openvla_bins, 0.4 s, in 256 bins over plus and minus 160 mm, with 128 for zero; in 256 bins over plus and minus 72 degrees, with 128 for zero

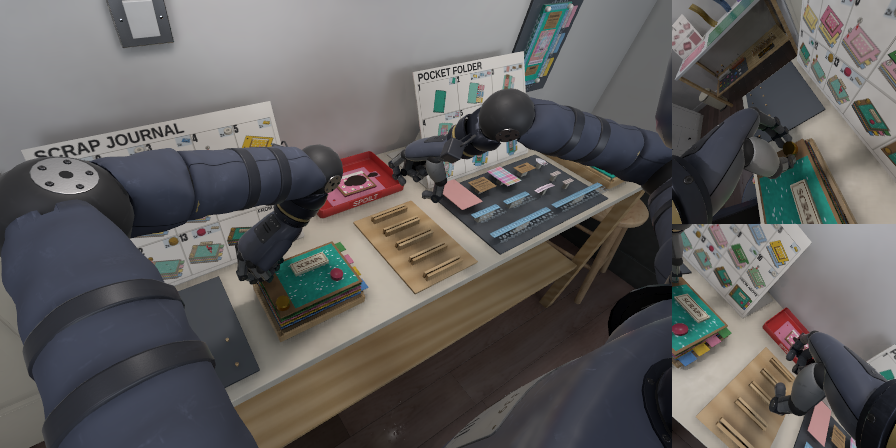R 149 -61 692, -5 72 69, -71 -51 48, 24, tips 17 20 106, 17 74 108, 7 44 74, -10 40 66, -22 39 60. L -125 80 640, -1 65 76, 84 -40 35, 18, tips 15 -30 125, 23 -65 126, 7 -62 125, -10 -42 58, -22 -41 53. Base. Camera 598, 6 -72 -69

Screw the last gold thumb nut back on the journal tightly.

128 128 128 128 128 128 64 128 128 128 128 128 128 128 128 128 128 128 128 128 128 128 128 132 133 129 128 127 6 128 128 128 128 128 128 128 128 128 128 128 128 128 128 128 128 128 128
